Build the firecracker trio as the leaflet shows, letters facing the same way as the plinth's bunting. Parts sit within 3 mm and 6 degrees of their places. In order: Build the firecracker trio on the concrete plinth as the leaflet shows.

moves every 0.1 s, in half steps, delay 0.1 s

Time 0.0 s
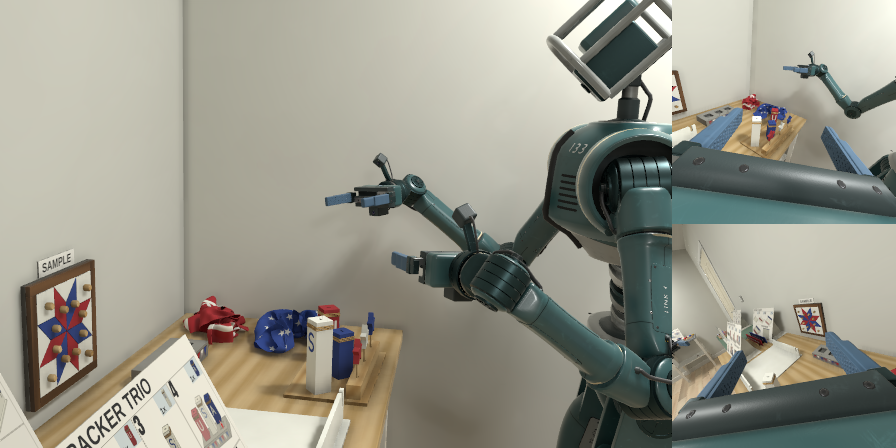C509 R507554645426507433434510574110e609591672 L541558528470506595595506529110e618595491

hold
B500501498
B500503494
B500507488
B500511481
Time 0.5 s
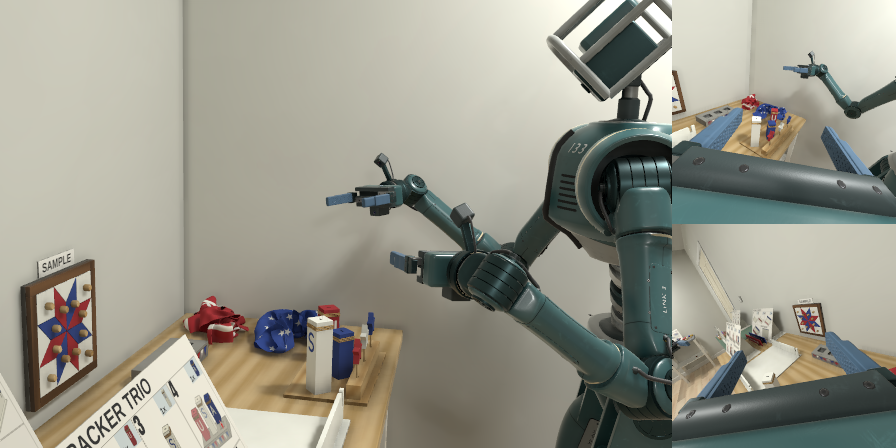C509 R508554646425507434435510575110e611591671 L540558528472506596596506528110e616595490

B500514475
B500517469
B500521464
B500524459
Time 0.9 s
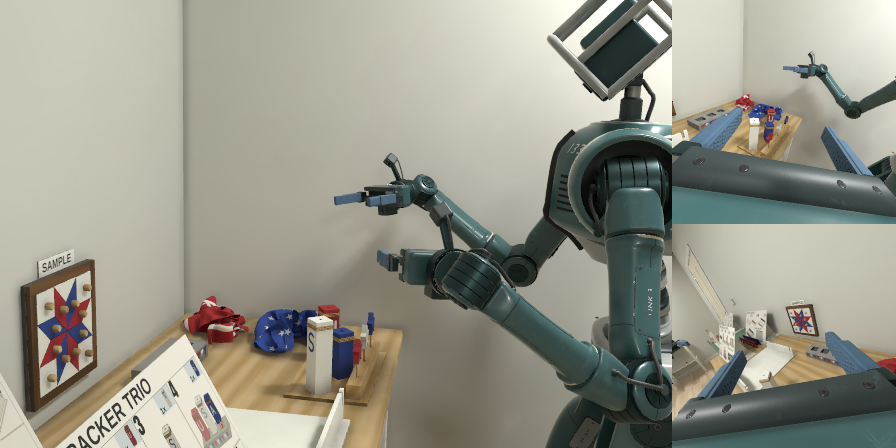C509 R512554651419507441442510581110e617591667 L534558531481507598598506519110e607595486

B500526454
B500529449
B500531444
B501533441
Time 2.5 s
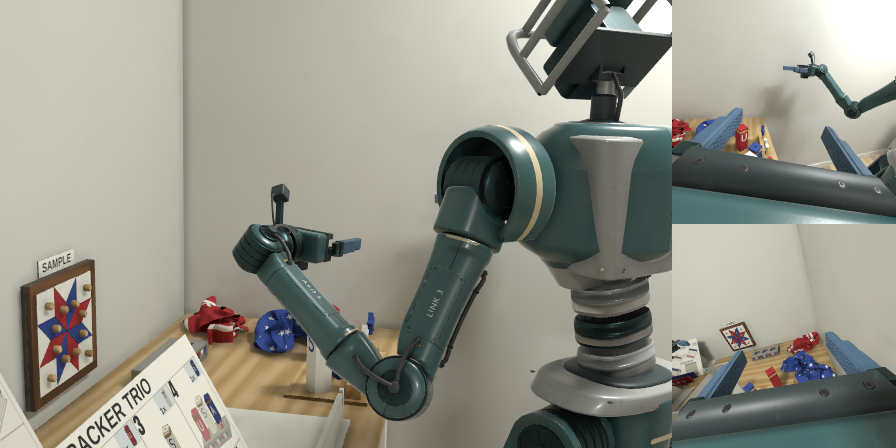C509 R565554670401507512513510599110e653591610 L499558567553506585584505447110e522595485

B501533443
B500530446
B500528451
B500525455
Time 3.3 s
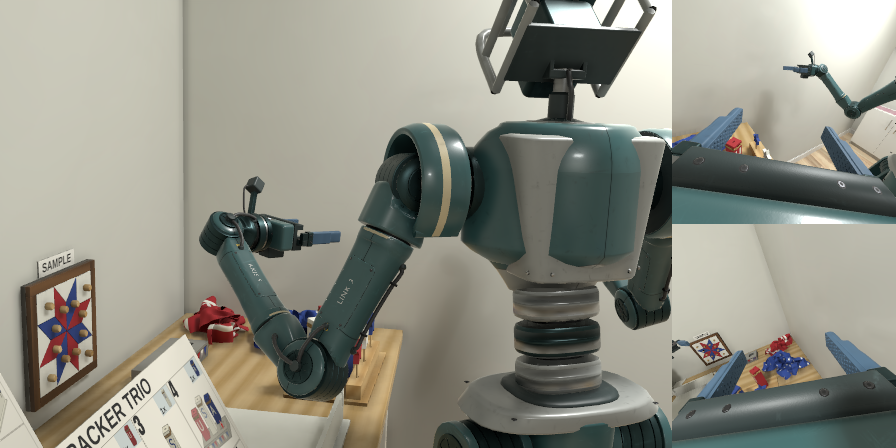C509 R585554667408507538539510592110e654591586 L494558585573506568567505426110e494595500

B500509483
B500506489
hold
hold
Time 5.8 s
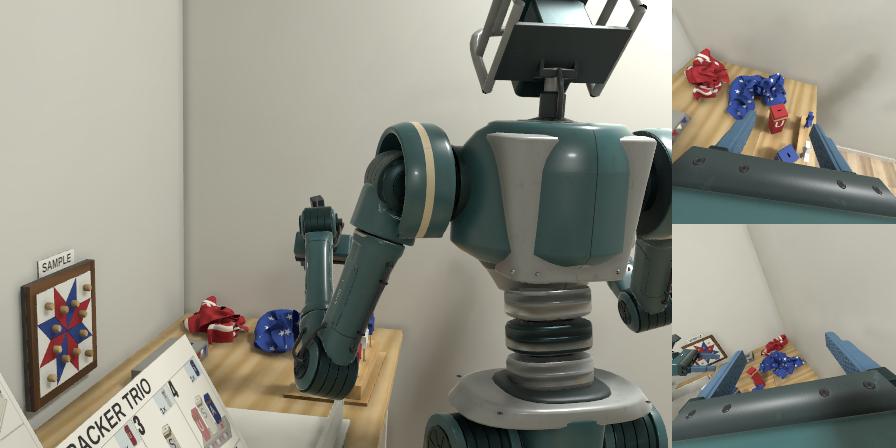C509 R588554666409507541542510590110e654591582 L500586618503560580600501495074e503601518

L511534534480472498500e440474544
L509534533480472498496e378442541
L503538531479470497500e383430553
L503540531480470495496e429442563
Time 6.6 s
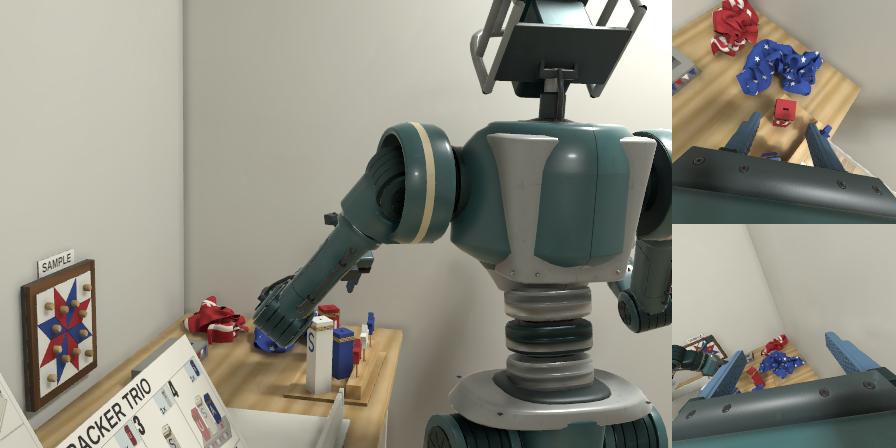C509 R588554666409507541542510590110e654591583 L503601632479580556594501535062e483586540

L500516512497496498500e503498511
hold
L500500500
hold
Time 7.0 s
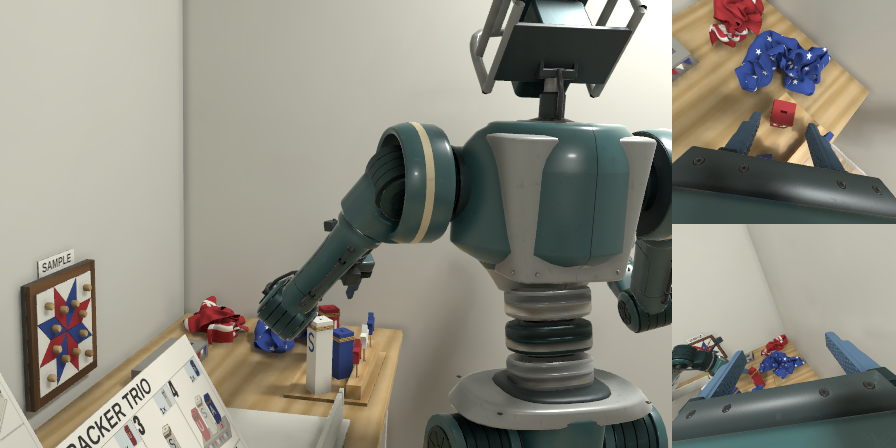C509 R588554666409507541542510590110e654591583 L503604634478582553593500538062e484585542

hold
hold
L497512505
L496526511
L492540518e497498501
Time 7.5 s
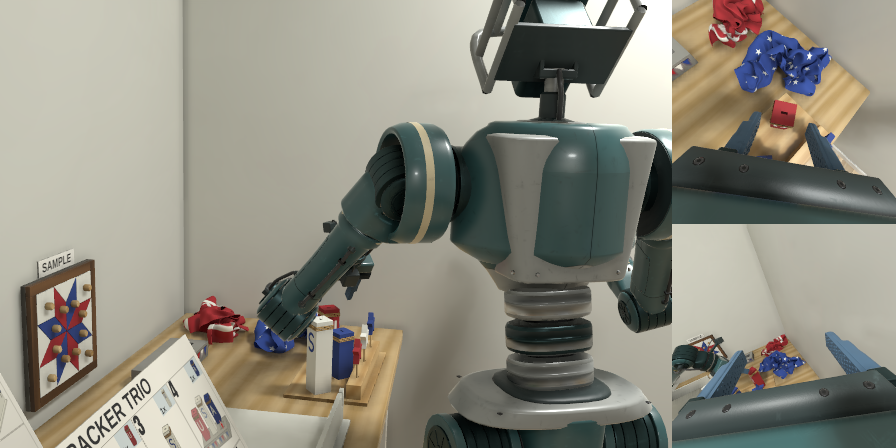C509 R588554666409507541542510590110e654591583 L503607635478582553593500538062e484586542

L489546524e495494504
L488546525e498494508
L490542526e501496510
L493532521e502498508
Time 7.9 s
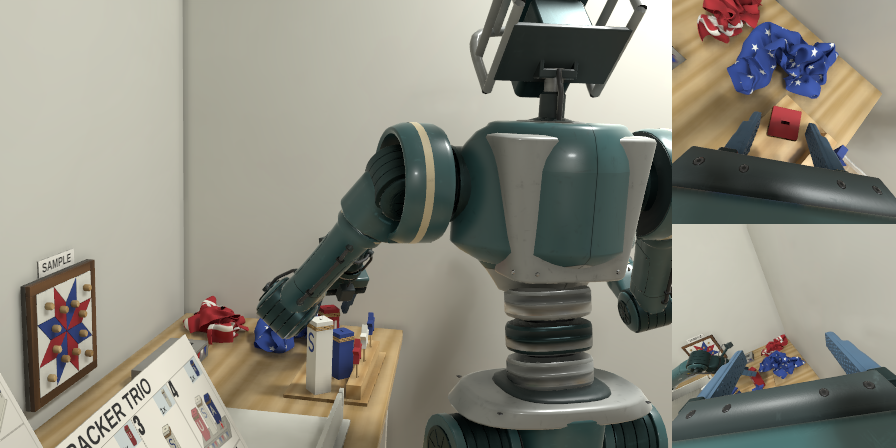C509 R588554666409507541542510590110e654591583 L500616640478582553592500538062e483585543

L494522515e502498505
L496512507
hold
hold
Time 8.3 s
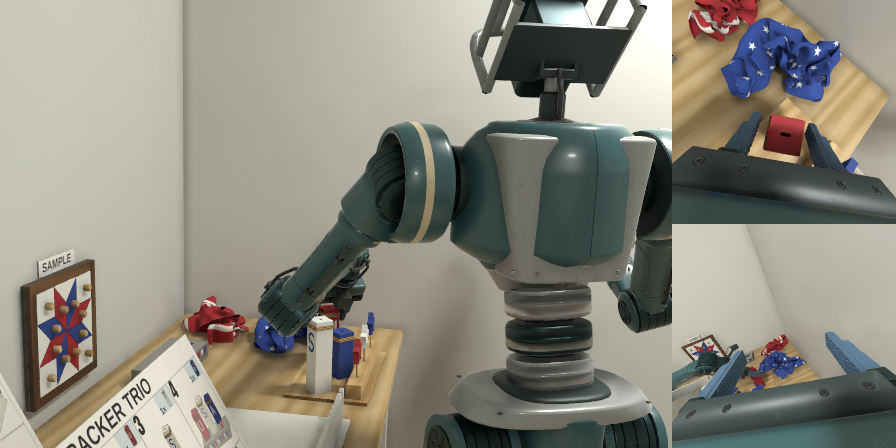C509 R588554666409507541542510590110e654591583 L499620642478582553593500538062e484584544

L500498500500500500466
L500500500
hold
hold
hold
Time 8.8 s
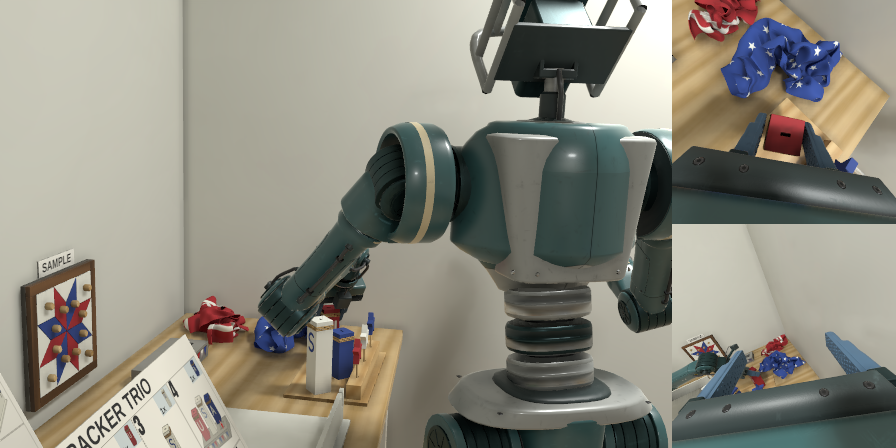C509 R588554666409507541542510590110e654591583 L499620642478582553592500538040e484584544

hold
hold
hold
L500482500e487486506
L495462497e471472511
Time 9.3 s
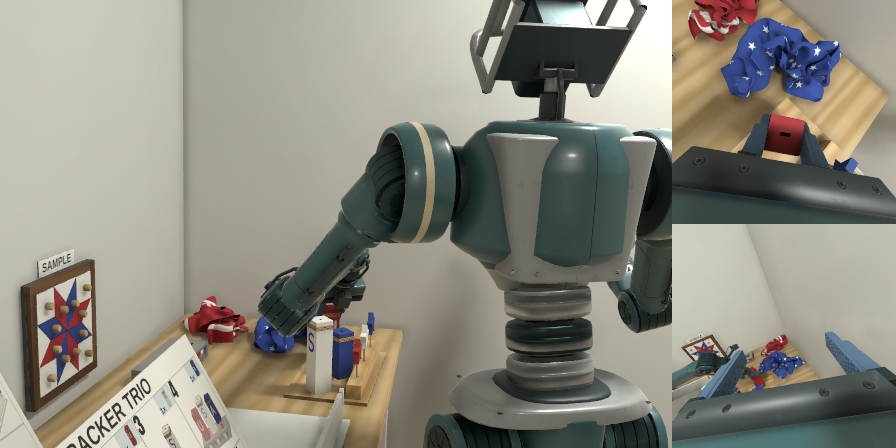C509 R588554666409507541542510590110e654591583 L500619642478582553592500538038e483584544

L479444493501494498500e457458508
L462438483501486498500e455460498
L436446471503478499500e458470481
L414462461503472499500
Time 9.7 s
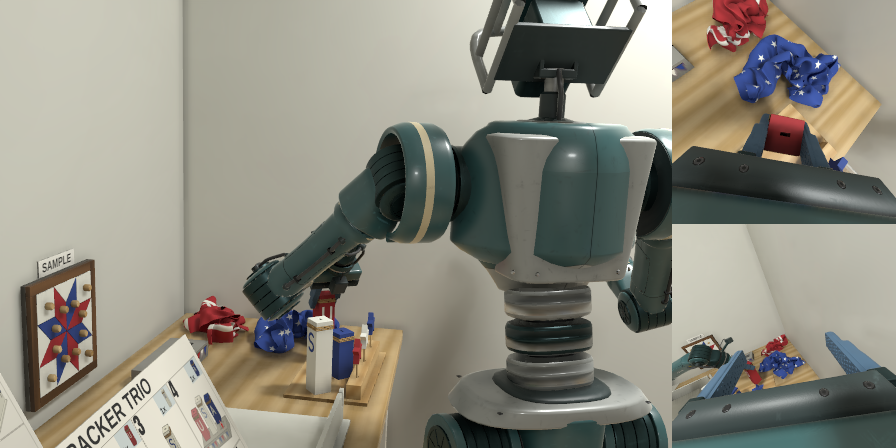C509 R588554666409507541542510590110e654591583 L494608640475582552590499544038e474576544

L403480456503468499500
L398492453504466500500
L399496452504466500500
L400496453504466500500
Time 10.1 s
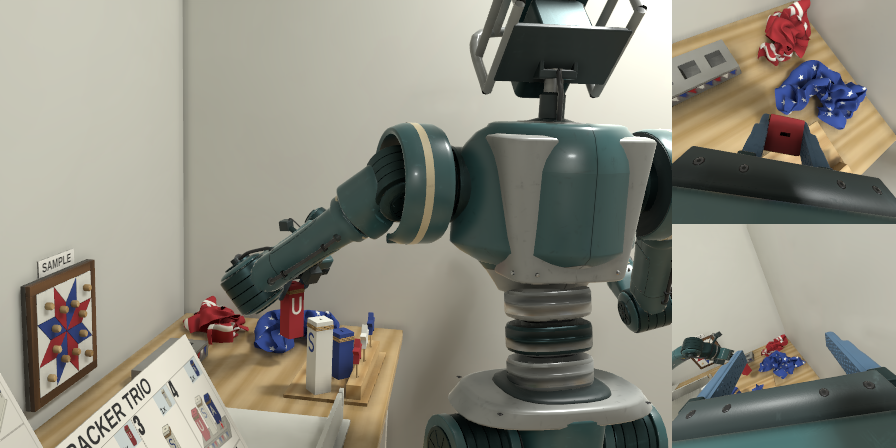C509 R588554666409507541542510590110e654591583 L473604630464580547577497564038e466572533

L400498453504466500500
L400498453504466500500
L400496450503466502500
L400496450503466502500
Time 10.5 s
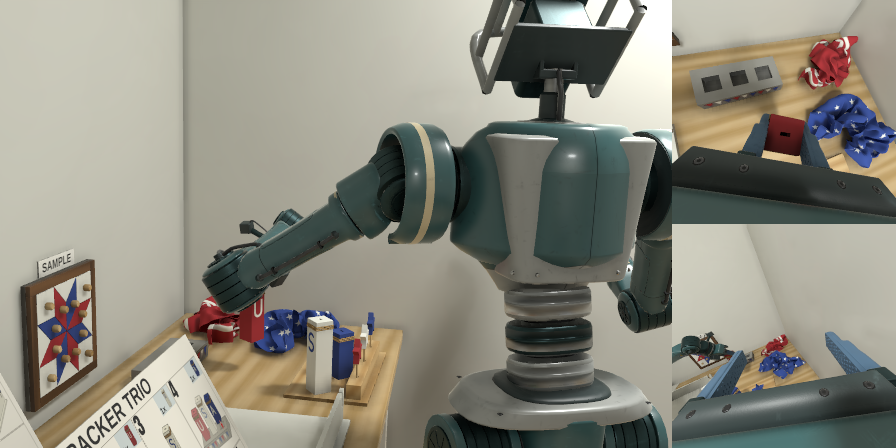C509 R588554666409507541542510590110e654591583 L451603620453579539558494581038e461568524

L401498451503466502500
L403498452505466503500
L401498451505466503500
L404502450503468502500
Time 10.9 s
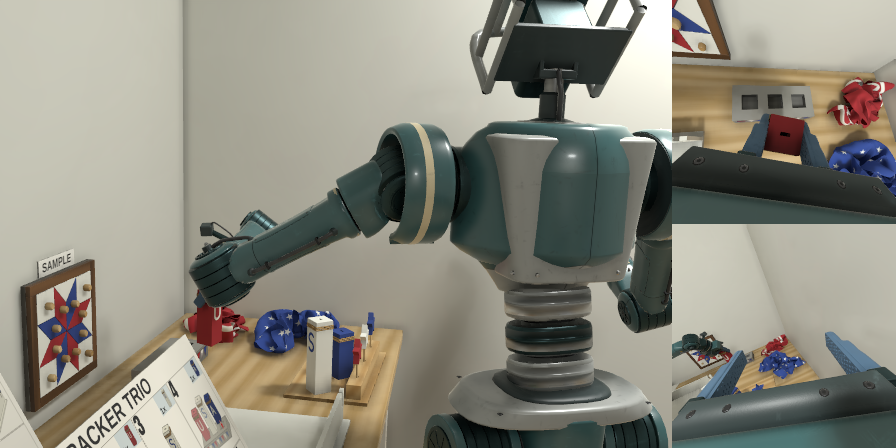C509 R588554666409507541542510590110e654591583 L430603610443577529536492593038e458564518

L416510457503472502500
L434518467501478503500
L457524478501486503500
L481524489502492501500
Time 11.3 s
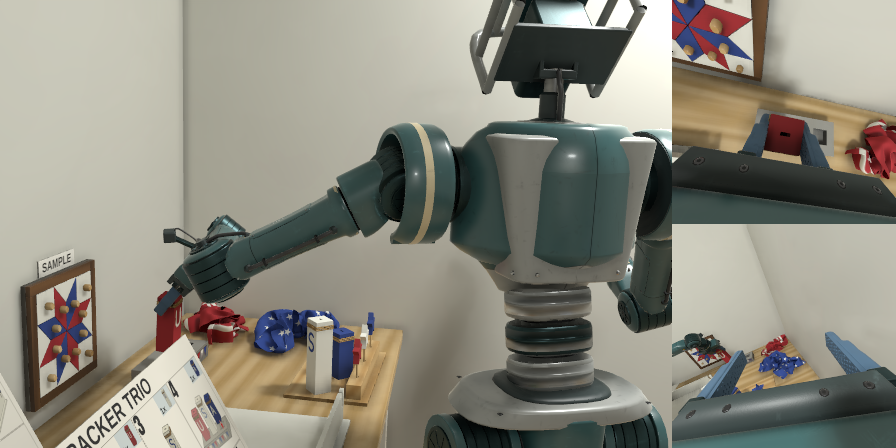C509 R588554666409507541542510590110e654591583 L413606601438576519518491598038e458563517

L494516494
hold
hold
hold
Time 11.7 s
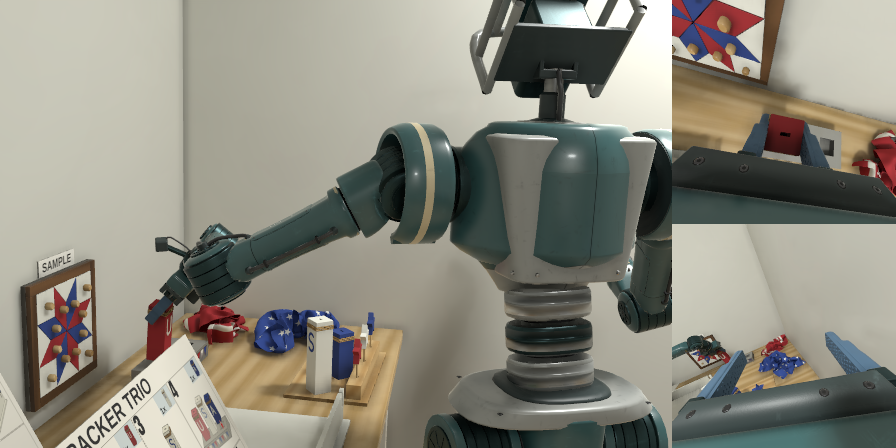C509 R588554666409507541542510590110e654591583 L412609601437576518516490598038e458564517

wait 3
L501502503
L502506504
L502510504
L502510504
L502510501
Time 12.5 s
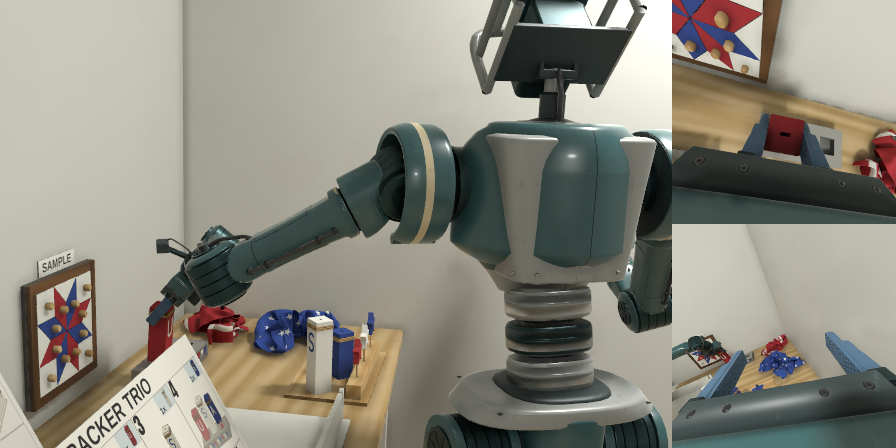C509 R588554666409507541542510590110e654591583 L412610601437576518516490598038e459565517

L500510500
L501510498
L504508498
L506504494
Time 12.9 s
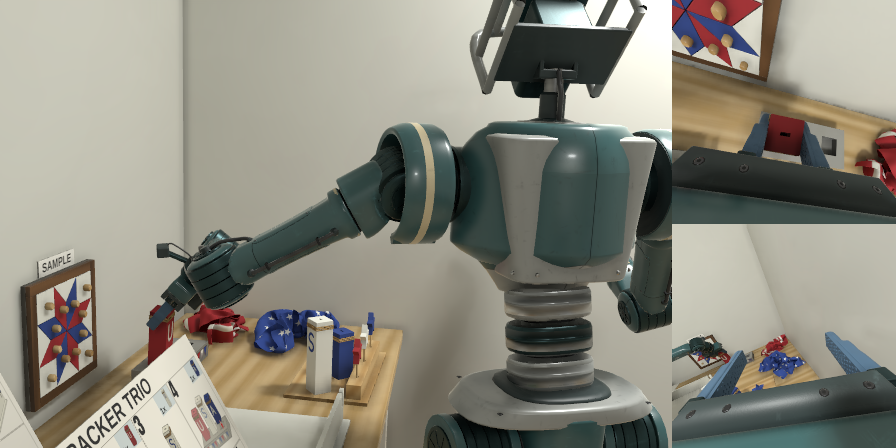C509 R588554666409507541542510590110e654591583 L412612601437576518516490598038e459566517

L505504496
L501508498
L499510502496500495500
L497508505494500494500
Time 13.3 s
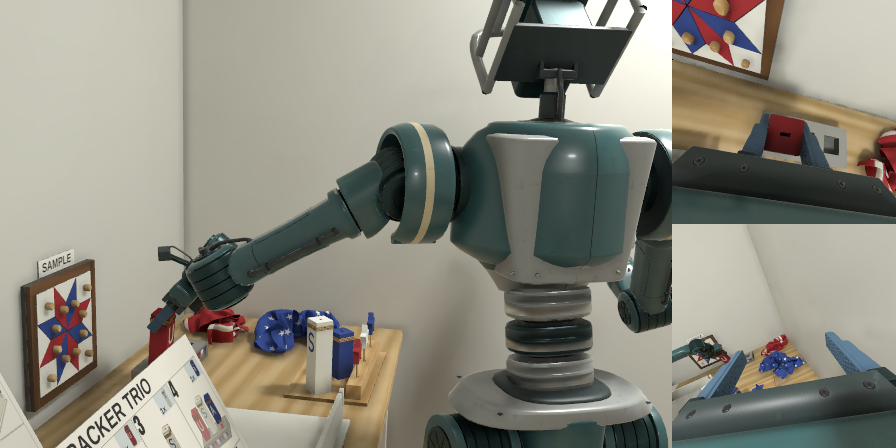C509 R588554666409507541542510590110e654591583 L413614601437576518516490598038e459566517

L496508507492500493500
L496506507492500493500
L496506507492500493500
L496506507492500493500
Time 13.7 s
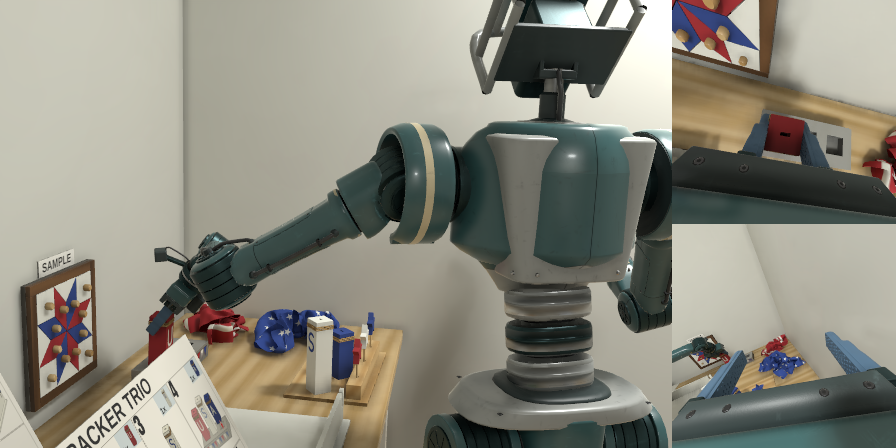C509 R588554666409507541542510590110e654591583 L412615602441579513516495599038e460567522

L496504507492500493500e501494523
L497506505495500497500e498492515
L499508502498500499500e498494508
L500510500e497496501
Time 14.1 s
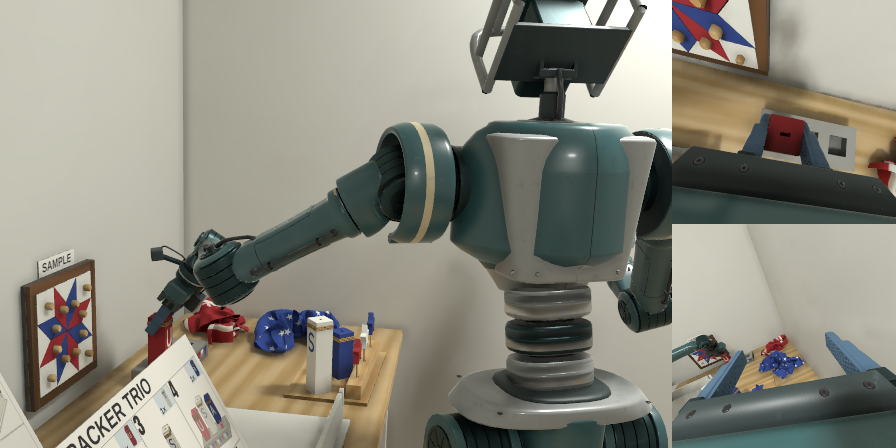C509 R588554666409507541542510590110e654591583 L411617603443582509516500599038e460566525

L500510500
L500514500
L500518500
hold
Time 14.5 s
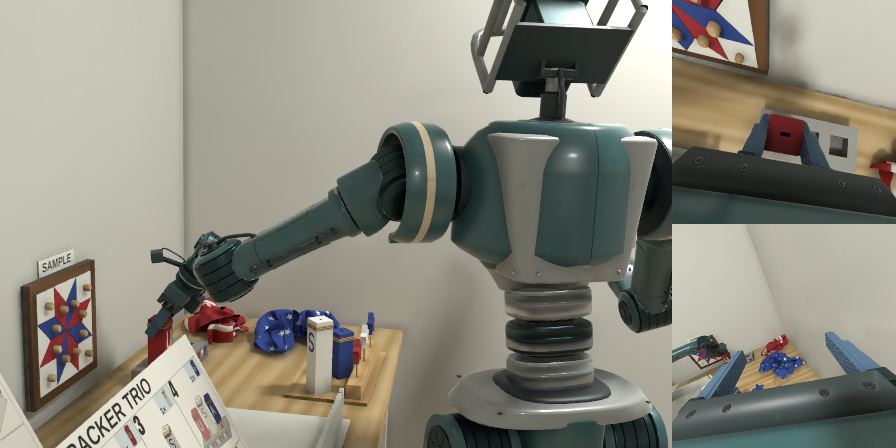C509 R588553666409507541542510590110e654591583 L411617603443582510516499599038e460566525

L500502500
hold
hold
hold
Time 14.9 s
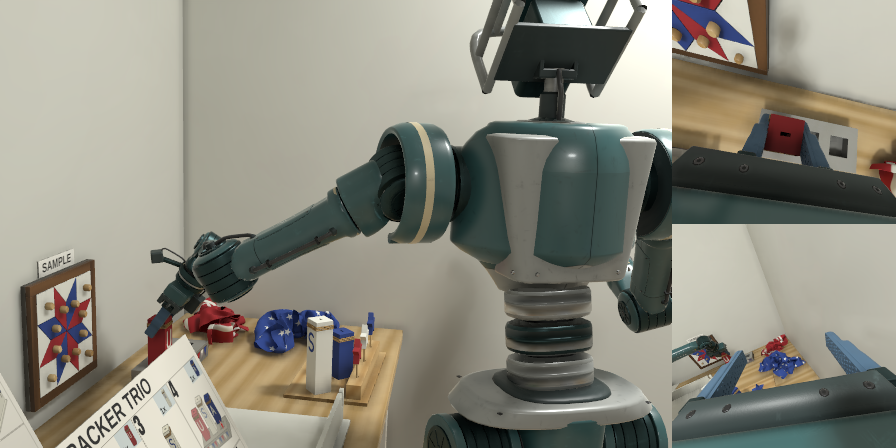C509 R588554666409507541542510590110e654591583 L411617603443582509516499599038e460565525

hold
hold
L503502499500500500510
hold
hold
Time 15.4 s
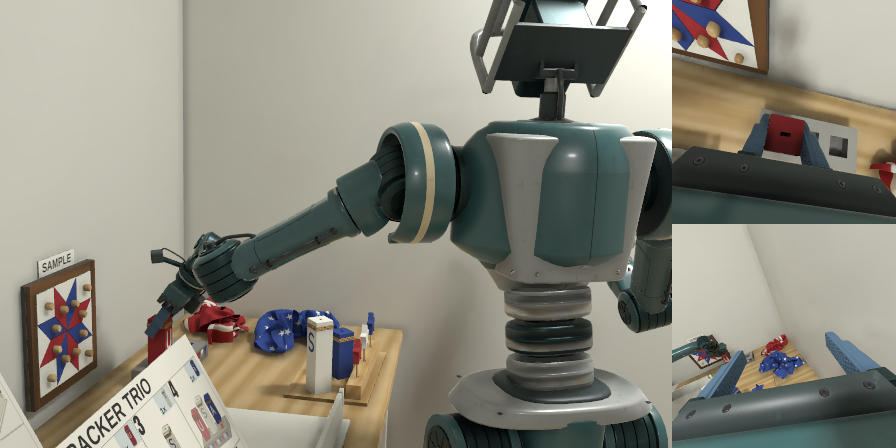C509 R588554666409507541542510590110e654591583 L411618603443582510516499599043e460566525

hold
L502492501
L507476499
L517460498500504500500
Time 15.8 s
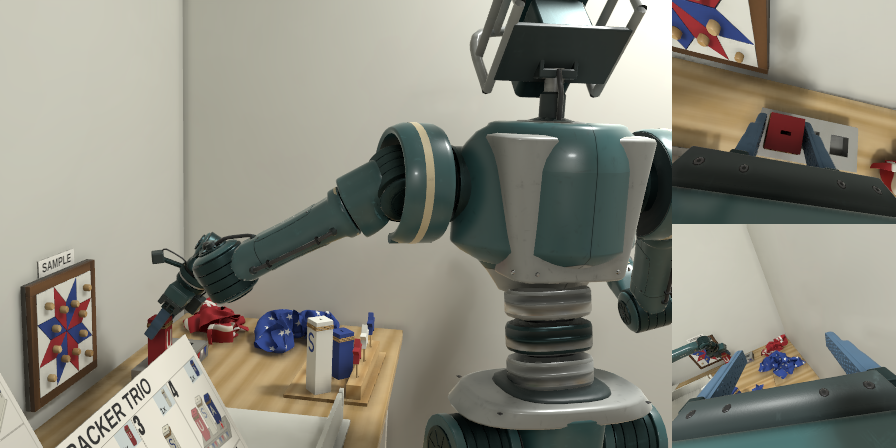C509 R588554666409507541542510590110e654591583 L412617603443582510516499599048e460565525

L528452495500512500500
L535456495500522500500
L539468497498530499500
L539482497498534499503
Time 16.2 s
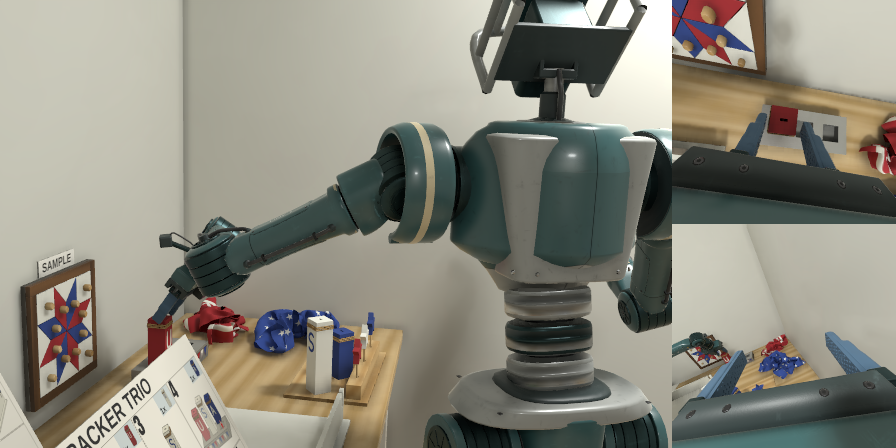C509 R588554666409507541542510590110e654591583 L418607602445582516527499596048e456560518

L539488497500536500500
L540490495501538498500
L540492495499538497500
L537494496500538500500
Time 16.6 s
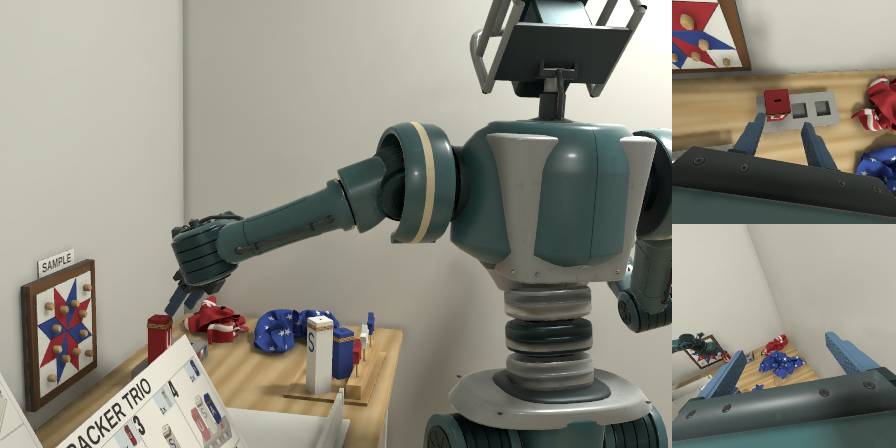C509 R588554666409507541542510590110e654591583 L426604601451582530552500585051e453552509

L538494498500538500500
L539494497500538500500
L540494495498538499500
L540494495498538499503
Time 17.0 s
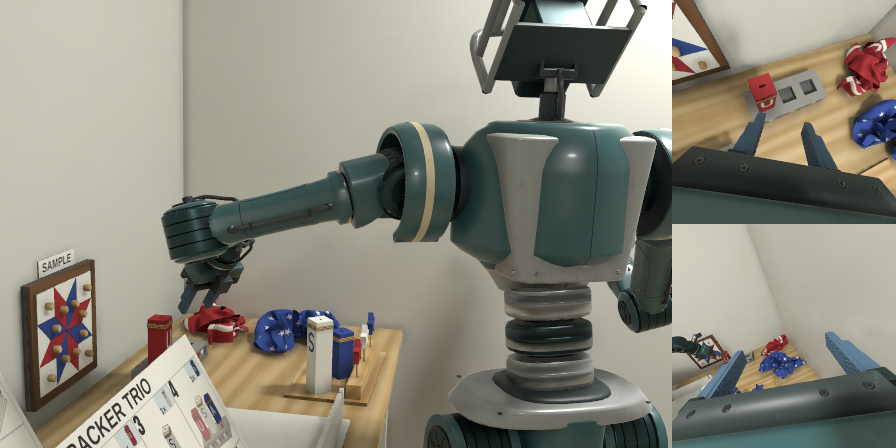C509 R588554666409507541542510590110e654591583 L435603600461582543574500567051e451542503

L540492495501536498500
L538492494501536498500
L539494492500538500500
L541494493500538500500
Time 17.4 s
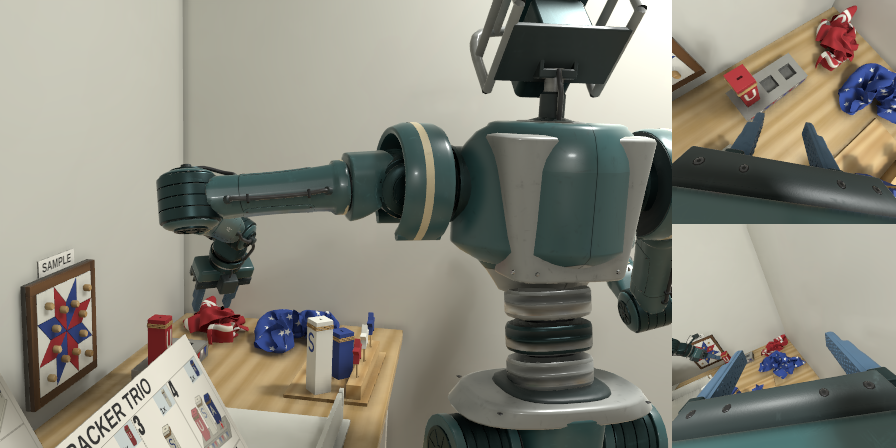C509 R588554666409507541542510590110e654591583 L443602599474582551589500545054e450530500

L540494495500536500500
L541492493500538500500
L539494492498538499503
L539494492498538499500
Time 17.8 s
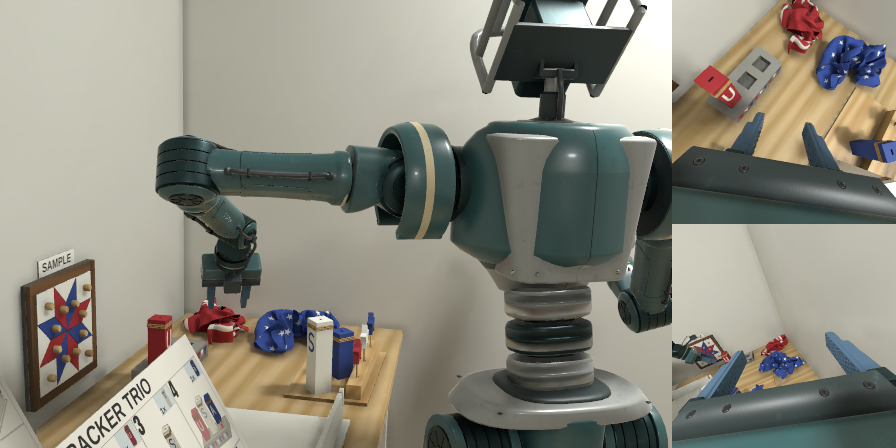C509 R588554666409507541542510590110e654591583 L452600597489582557598500518054e450520500

L542494491500538500500
L543494490500538500500
L540494490498538499500
L540494490500538500500
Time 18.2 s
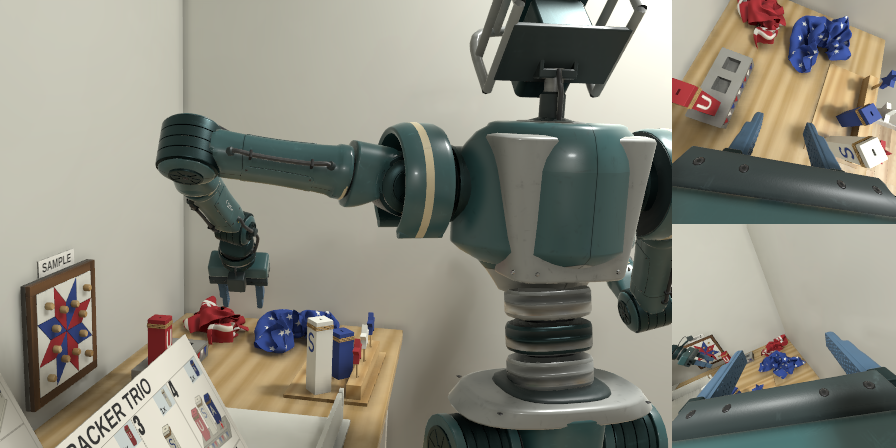C509 R588554666409507541542510590110e654591583 L461599595505582557600500491057e451514500

L540494490500538500500
L541494489500538500503
L543494490500538500500
L543496490500538500500
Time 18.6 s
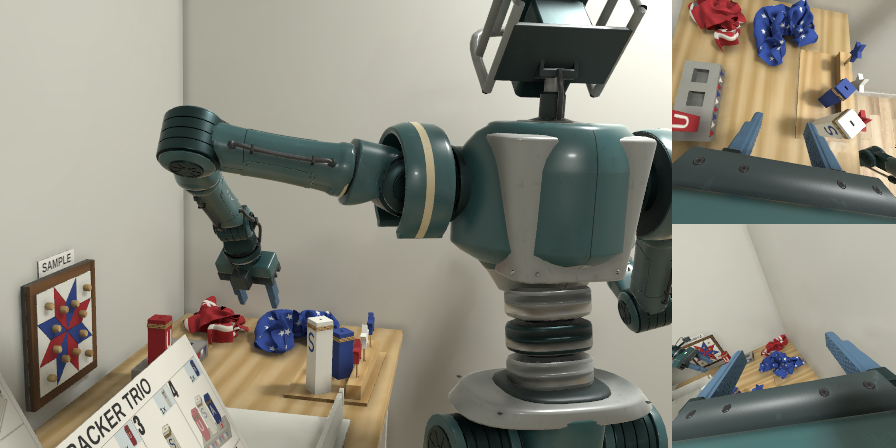C509 R588554666409507541542510590110e654591583 L469597593521582554593500464060e451514499

L543496490498538499500
L542496491498538499500
L540496490500538500500
L541498489500538500500
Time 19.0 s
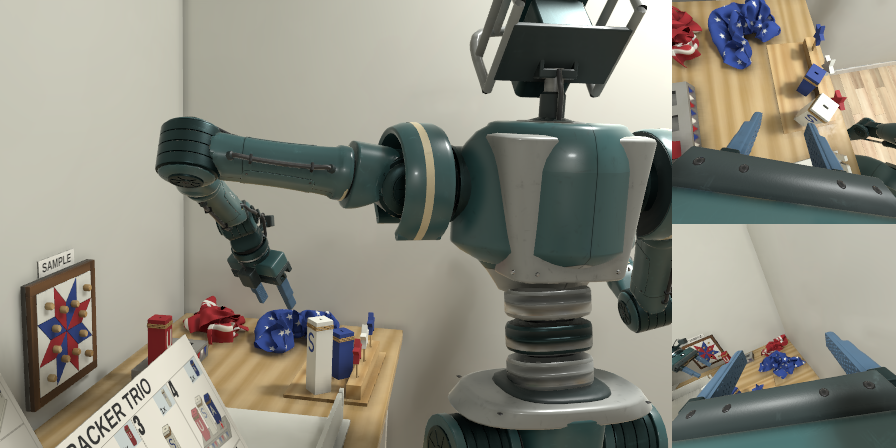C509 R588554666409507541542510590110e654591583 L478596591535582545580500439060e451519499

L541500489500536500500
L540500490500534500503
L536502493500532500500
L532506495500526500500
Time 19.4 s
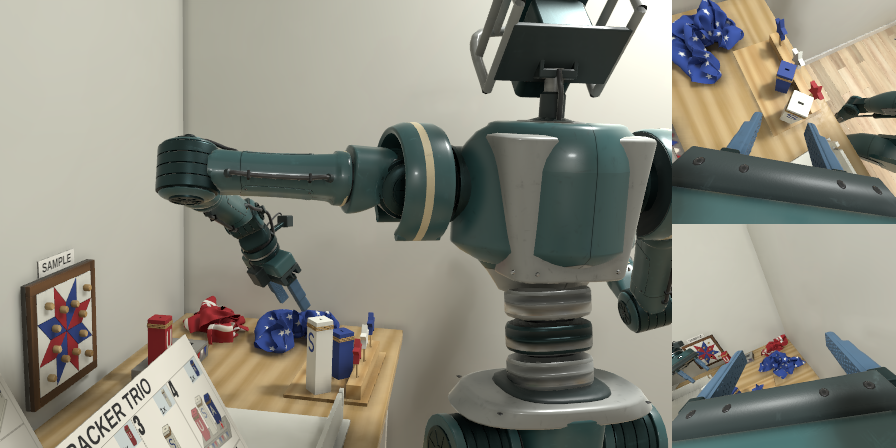C509 R588554666409507541542510590110e654591583 L487596589545582535561500421063e450527500

L523510499498516499500
L516510500498510499500
L508506502500504500500
hold
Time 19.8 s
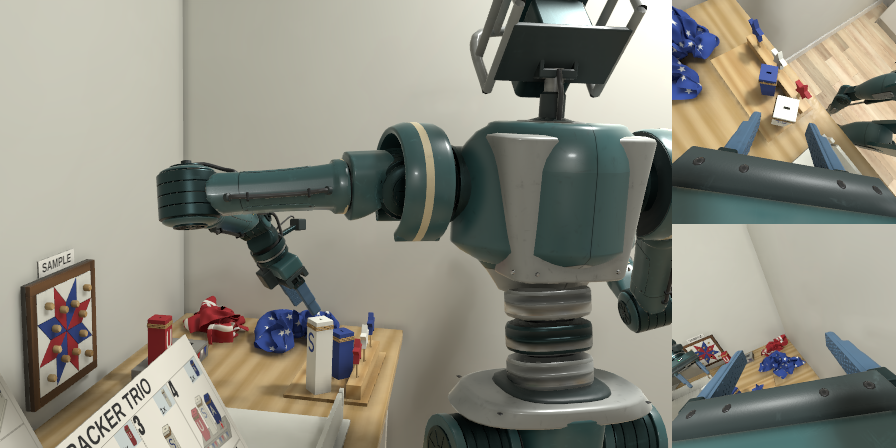C509 R588554666409507541542510590110e654591583 L491598589549582529551500414063e450534501

hold
hold
hold
L508510502
L517522507
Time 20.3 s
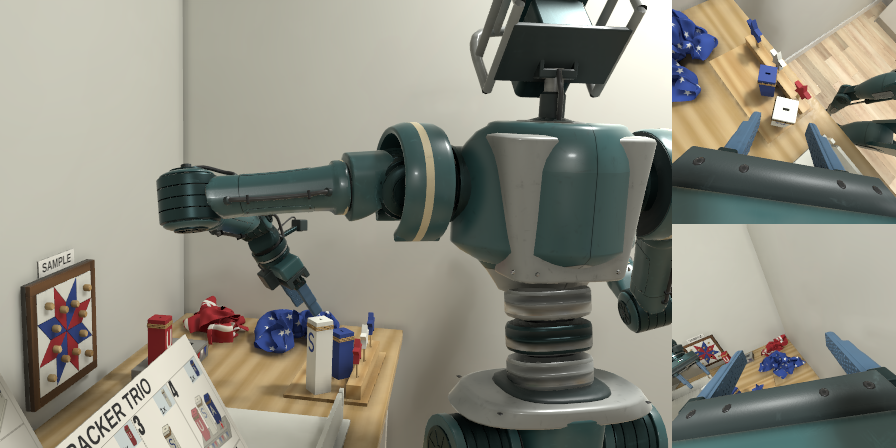C509 R588554666409507541542510590110e654591583 L492599589549582529551500414063e450535501

L525534512
L527542513
L526544515
L524540514
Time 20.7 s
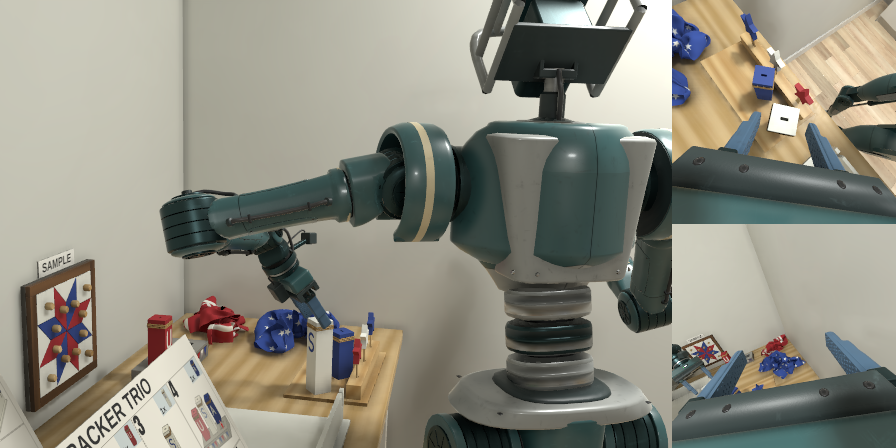C509 R588554666409507541542510590110e654591583 L497607592549582529551500414063e452547504

L521532512
L514522508
L507512504
hold
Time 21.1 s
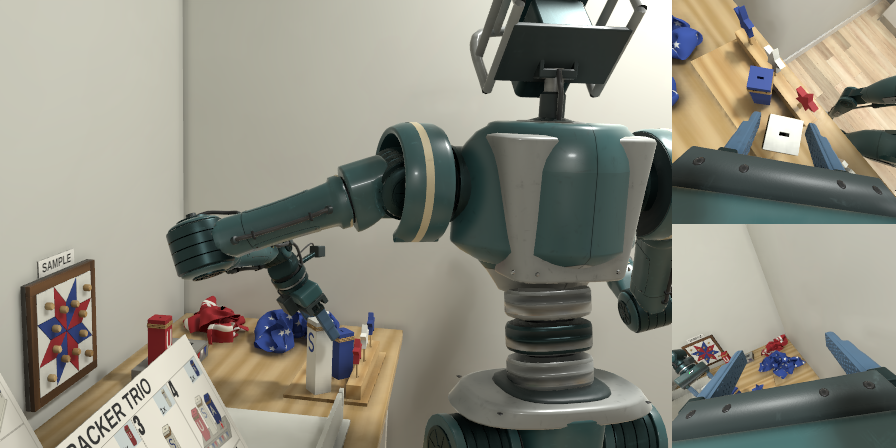C509 R588554666409507541542510590110e654591583 L501612593549582529551500414063e454553506

hold
L498498499500502500466
hold
L499500502
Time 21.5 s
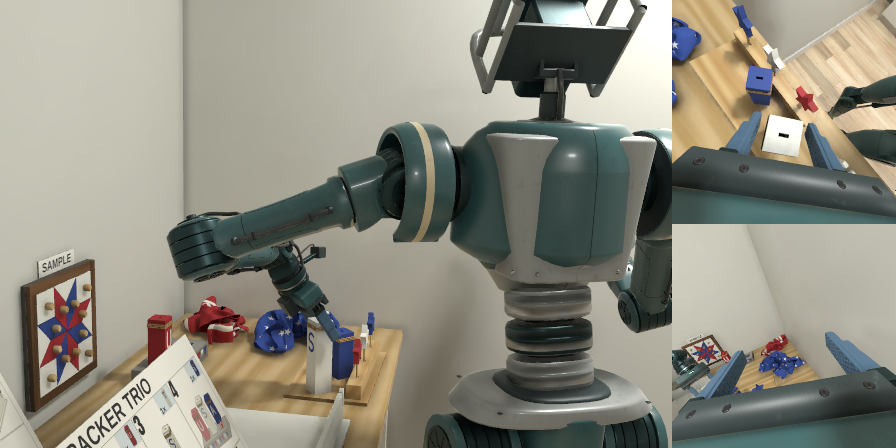C509 R588554666409507541542510590110e654591583 L501612593549582529551500414052e454553506

hold
hold
hold
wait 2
L498482499500498500500
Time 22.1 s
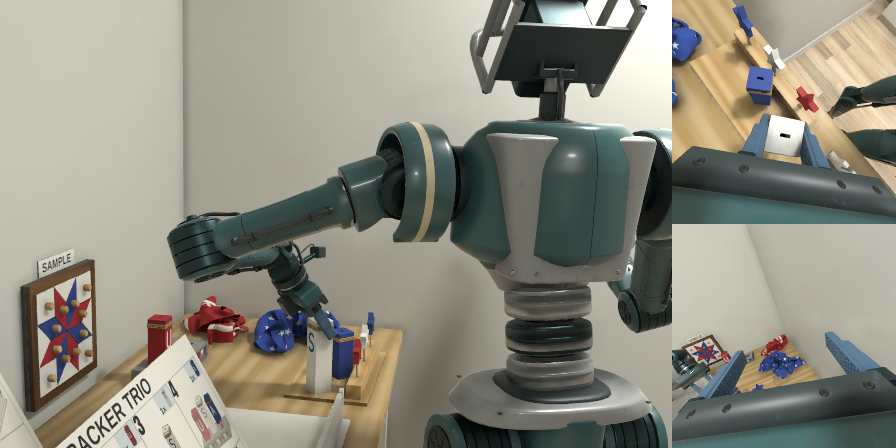C509 R588554666409507541542510590110e654591583 L501612594549582529551500414038e454553507

L495464502501494498500
L484448507503486499500
L474446513502478501500
L465454517503470499500
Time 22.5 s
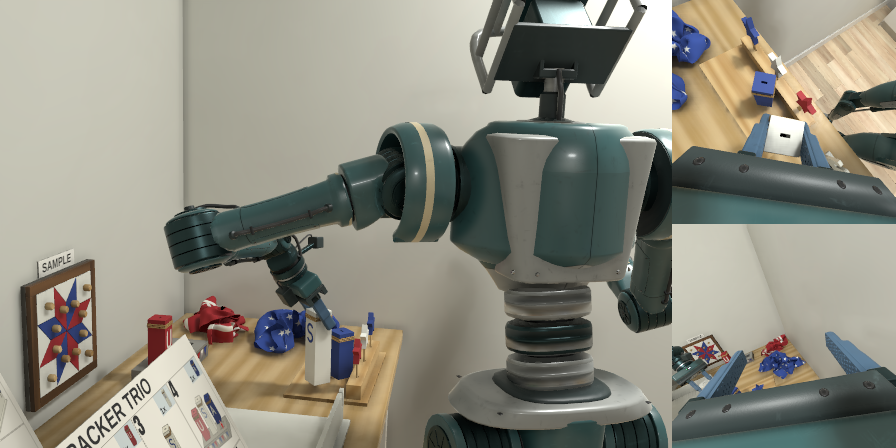C509 R588554666409507541542510590110e654591583 L498604594547582533557500418038e452546505

L459468520503466499500
L457478519503464499500
L455486518502462501500
L455490518502462501500
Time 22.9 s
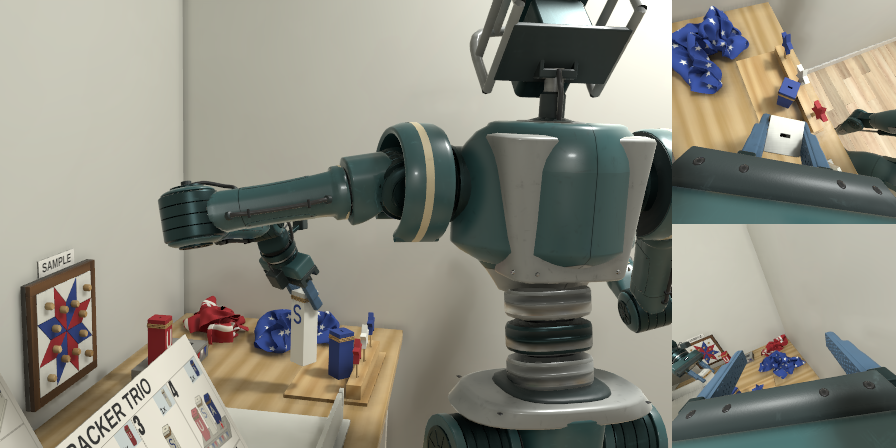C509 R588554666409507541542510590110e654591583 L490598598537581545576501435038e450538502

L455492518502464501500
L455496518502464501500
L455498518502462501500
L453498517502462501500
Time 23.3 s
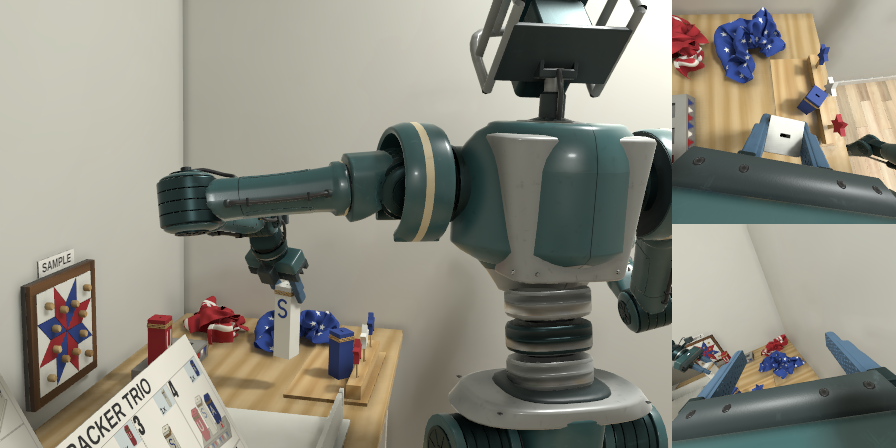C509 R588554666409507541542510590110e654591583 L480597603523581554591502458038e450535501

L453498517502462501500
L453498517503464502500
L454498515503462502500
L454498515502462501500
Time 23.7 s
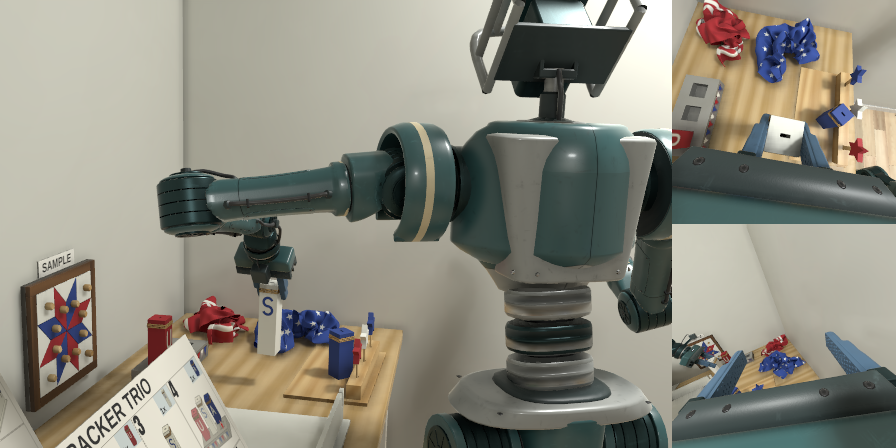C509 R588554666409507541542510590110e654591583 L470596606507580560599504484038e450537502

L454498515502462501500
L454498515502464501500
L455498514502464501500
L454500513501462503500
